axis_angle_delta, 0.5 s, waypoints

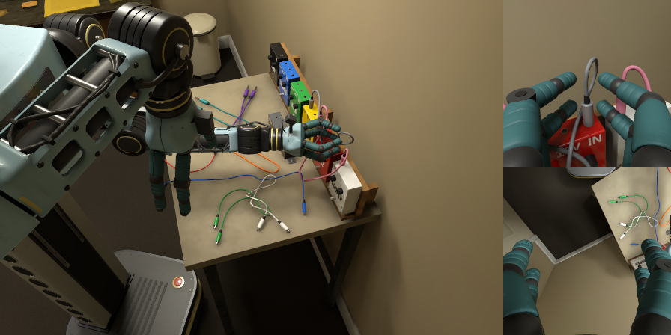R 411 -31 445, 0 0 -100, 0 100 0, 112, tips 19 -66 131, 19 66 131, -19 66 131, -19 -66 131. L 635 327 178, 99 15 4, 15 -98 -9, 22, tips 18 19 131, 19 -19 131, -19 -19 131, -19 19 131. Base. Camera 604 -349 888, -17 60 -78, 97 23 -4

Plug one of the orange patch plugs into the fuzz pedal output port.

right position: 0.0 0.0 0.0
left position: -4.6 -0.1 0.6; rotation: -0.19 0.56 0.81 11.7; gripper: 2.0; thumb: 0.0 -0.2 0.0; index: 0.0 0.3 -0.1; middle: 0.0 0.3 -0.1; ring: 0.0 -0.4 -0.1
base: 0.0 0.0 0.0
